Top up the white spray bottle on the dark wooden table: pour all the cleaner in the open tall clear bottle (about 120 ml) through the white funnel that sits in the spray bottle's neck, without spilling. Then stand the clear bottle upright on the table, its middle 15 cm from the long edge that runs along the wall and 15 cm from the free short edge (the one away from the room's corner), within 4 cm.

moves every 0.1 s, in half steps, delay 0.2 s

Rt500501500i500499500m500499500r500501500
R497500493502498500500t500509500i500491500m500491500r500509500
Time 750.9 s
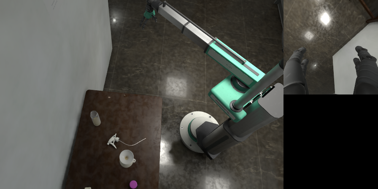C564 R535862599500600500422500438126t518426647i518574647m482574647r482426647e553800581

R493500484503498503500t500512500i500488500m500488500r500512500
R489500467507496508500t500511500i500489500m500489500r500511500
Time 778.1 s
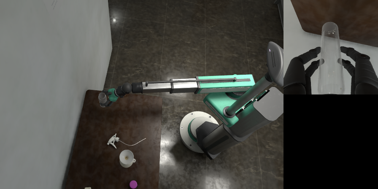C564 R449871417428569491518506402045t519469646i518530647m482526646r482474646e518829425

R496500509
R499500504
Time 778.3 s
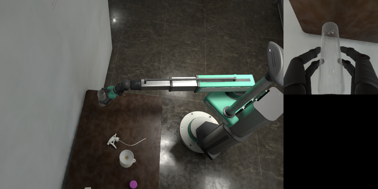C564 R447871420428569489516500401045t519469646i518530647m482526646r482474646e516829428

hold
hold
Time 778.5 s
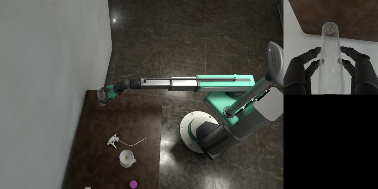C564 R447871420428569488516500401045t519469646i518530647m482526646r482474646e516829429

R500502500
R500510500e500510498
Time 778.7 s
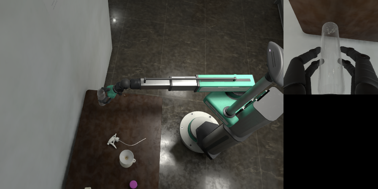C564 R447871420428569488516500401045t519469646i518530647m482526646r482474646e516829429

R500524500e502526498
R500540498e500538498
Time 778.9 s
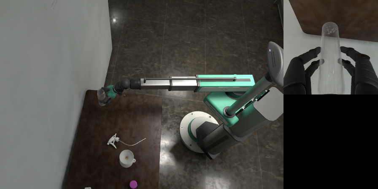C564 R447873420429569489516500401045t519469646i518530647m482526646r482474646e516829429

R500552500e496544499
R500556500e494544499
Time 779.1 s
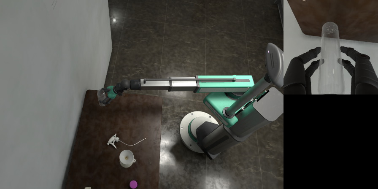C564 R447876420429569489516500401045t519469646i518530647m482526646r482474646e516833429

R500552500e496544499
R500550500e500544500
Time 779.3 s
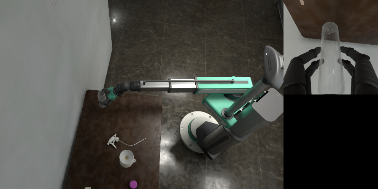C564 R447882420430570489516500401045t519469646i518530647m482526646r482474646e515839429

R500546500e502544500
R500536500e506544501
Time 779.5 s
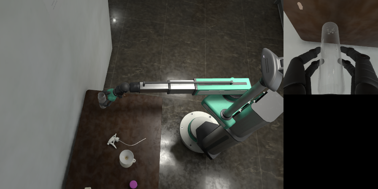C564 R447887420430570489516500401045t519469646i518530647m482526646r482474646e515844429

R500520500e506526501
Re502508500
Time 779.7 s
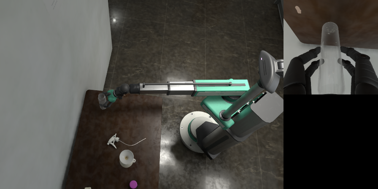C564 R447891420429569489516500401045t519469646i518530647m482526646r482474646e516848429

hold
hold
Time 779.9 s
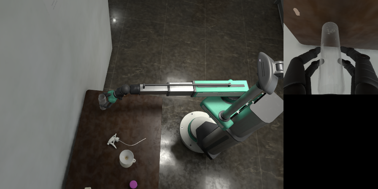C564 R447892420428569489516500401045t519469646i518530647m482526646r482474646e516849429

hold
Rt500512497i500482495m500484495r500516495
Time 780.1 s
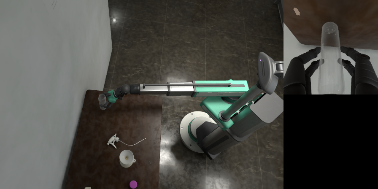C564 R447892420429569489516500401045t519469646i518530647m482526646r482474646e516849429

Rt500503499i500496499m500496499r500504499
Rt500499500i500501500m500501500r500499500
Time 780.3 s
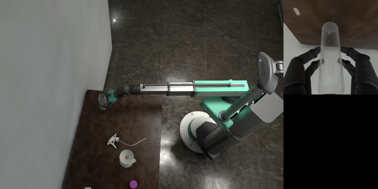C564 R447892420429569489516500401045t519469646i518531647m482526646r482473646e516849429

Rt500498500i500502500m500502500r500498500
Rt500497500i500503500m500502500r500497500
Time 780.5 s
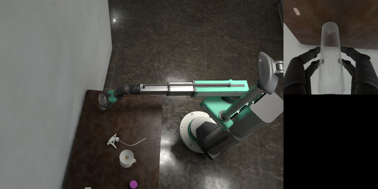C564 R447892420429569489516500401049t519468646i518532647m482528646r482472646e516849429

Rt500495500i500504500m500506500r500494500
Rt500487500i500512500m500515500r500485500
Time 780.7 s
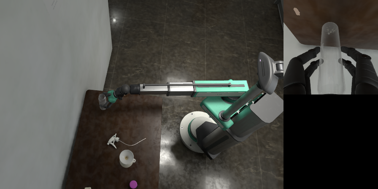C564 R447892420429569489516500401052t519466646i518534647m482530646r482470646e516849429

Rt500491500i500510500
Rr500491500
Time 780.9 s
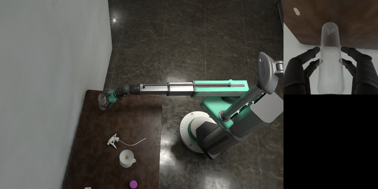C564 R447892420429569489516500401061t519461646i518538647m482535646r482465646e516849429

Rm500504500
R504500501t500495500i500505500m500506500r500494500
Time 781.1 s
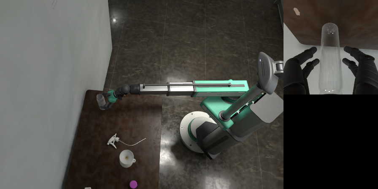C564 R447892420429569489516500401072t519456646i518544647m482543646r482457646e516849429

R510500502t500488500i500512500m500512500r500488500
R522500505
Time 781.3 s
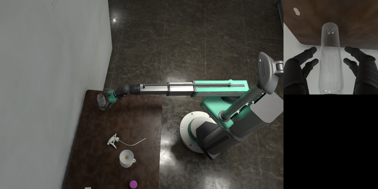C564 R447892420429569489516500401075t519454646i518545647m482545646r482455646e516849429

R540500506r500493500
R556500508m500503500
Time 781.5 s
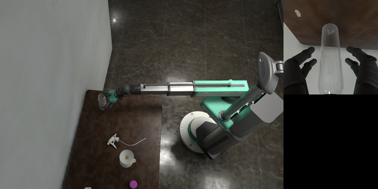C564 R450892421429569489516500401092t519446646i518554647m482553646r482447646e518849429

R573500511
R585500514
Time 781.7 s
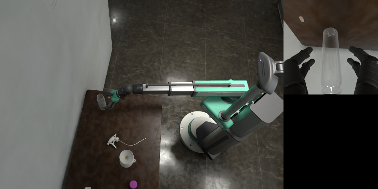C564 R455892422429569489516500401096t519444646i518556647m482556646r482444646e524849430

R587500514
R577502512
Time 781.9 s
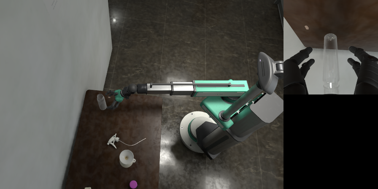C564 R465892423428569489516500401096t519444646i518556647m482556646r482444646e534849431

R555502510
R534500505
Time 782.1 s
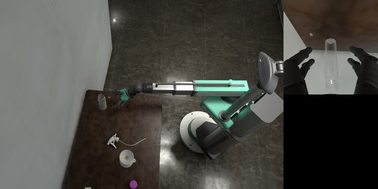C564 R474892424429569488516500401096t519444646i518556647m482556646r482444646e543849432

R514500503
hold
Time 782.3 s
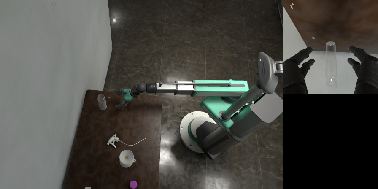C564 R478892425428569488516500401096t519444646i518556647m482556646r482444646e547849433

hold
hold
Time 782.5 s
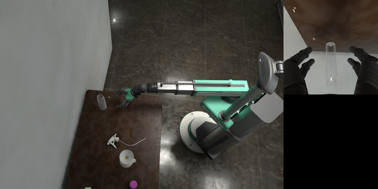C564 R478892425428569488516500401096t519444646i518556647m482556646r482444646e547849433

hold
hold
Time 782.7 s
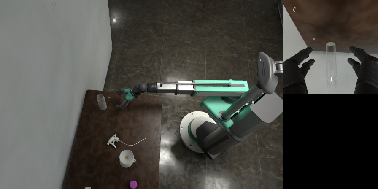C564 R478892425428569488516500401096t519444646i518556647m482556646r482444646e547849433

hold
hold
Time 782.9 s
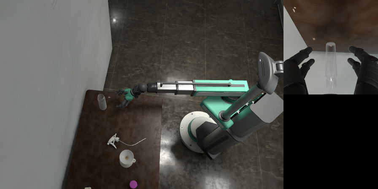C564 R478892425429569489516500401096t519444646i518556647m482556646r482444646e547849433

hold
hold
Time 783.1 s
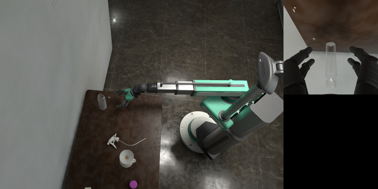C564 R478892425429569489516500401096t519444646i518556647m482556646r482444646e547849433

hold
hold
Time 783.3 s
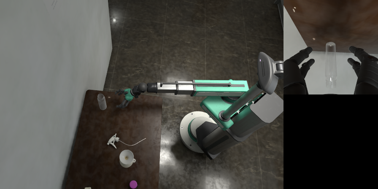C564 R478892425429569489516500401096t519444646i518556647m482556646r482444646e547849433

hold
hold
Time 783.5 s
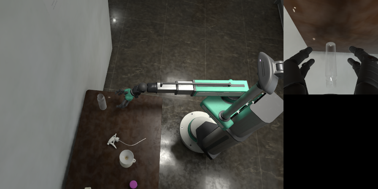C564 R478892425429569489516500401096t519444646i518556647m482556646r482444646e547849433

hold
hold
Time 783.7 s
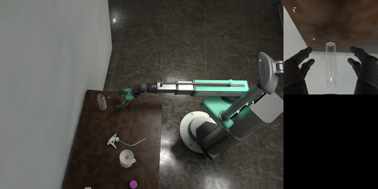C564 R478892425429569489516500401096t519444646i518556647m482556646r482444646e547849433

hold
hold
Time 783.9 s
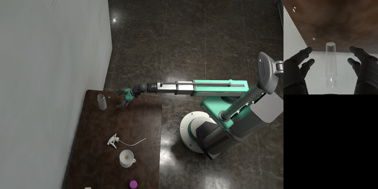C564 R478892425429569489516500401096t519444646i518556647m482556646r482444646e547849433

hold
hold
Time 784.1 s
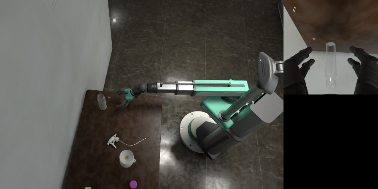C564 R478892425429569489516500401096t519444646i518556647m482556646r482444646e547849433

hold
hold
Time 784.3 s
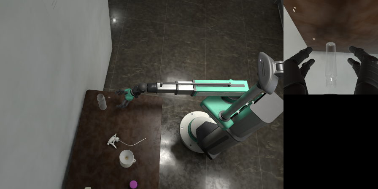C564 R478892425429569489516500401096t519444646i518556647m482556646r482444646e547849433

hold
hold
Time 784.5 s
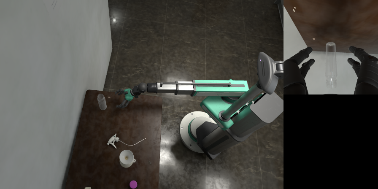C564 R478892425429569489516500401096t519444646i518556647m482556646r482444646e547849433

hold
hold
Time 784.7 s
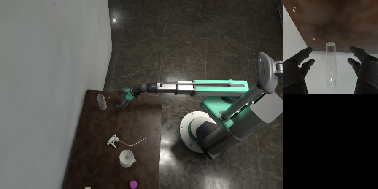C564 R478892425429569489516500401096t519444646i518556647m482556646r482444646e547849433

hold
hold
